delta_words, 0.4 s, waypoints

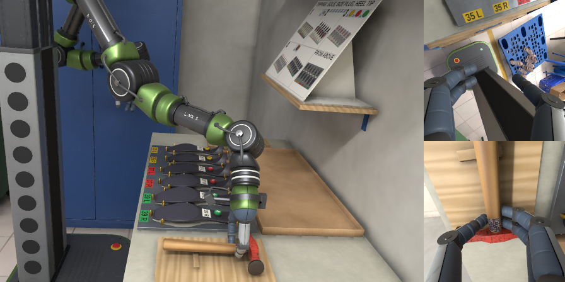R 101 483 680, 0 100 0, -7 0 100, 18, tips 0 -17 144, 12 18 146, -12 18 147. L -295 359 1328, 1 91 -42, -35 -39 -85, 58, tips 0 39 146, 12 -37 147, -12 -37 147. Base. Camera 1321, 3 33 94, 100 -9 0

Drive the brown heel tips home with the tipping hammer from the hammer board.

R up 83 away 12 tipaway 6 cw 2 tipright 2 close 15t500525487i500480492m500478491 L right 0 tipaway 0 close 1t500500500i500499500m500500500 B500500500
